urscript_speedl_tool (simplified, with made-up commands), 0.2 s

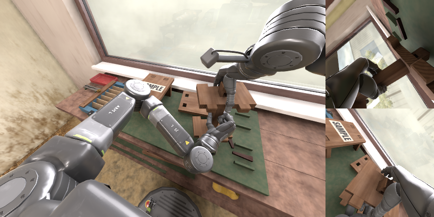R 189 252 284, 8 100 -1, 9 1 100, 96, tips 16 -19 119, 21 111 121, 3 111 123, -13 111 119, -27 101 104. L 208 362 289, 9 4 99, -99 5 9, 20, tips 14 -23 124, 23 -58 126, 3 -58 124, -10 -43 56, -21 -37 54. Base. Camera 527, -4 73 68, 100 5 0

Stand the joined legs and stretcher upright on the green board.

right: speedl(in_tool([0.000, -0.001, -0.010, 0.00, 0.00, 0.00]), a=5)
right: rq_move(0)
right: set_thumb([-0.002, 0.014, 0.008])
right: set_index([0.003, -0.005, 0.000])
right: set_middle([0.005, 0.002, -0.002])
right: set_ring([0.000, 0.000, 0.000])
right: set_little([0.003, 0.005, -0.004])
left: speedl(in_tool([0.000, 0.000, 0.000, 0.00, 0.00, 0.00]), a=5)
left: rq_move(242)
left: set_thumb([0.000, 0.000, 0.000])
left: set_index([0.000, 0.000, 0.000])
left: set_middle([0.000, 0.000, 0.000])
left: set_ring([0.000, 0.000, 0.000])
left: set_little([0.000, 0.000, 0.000])
set_base([0.000, 0.000, 0.00])
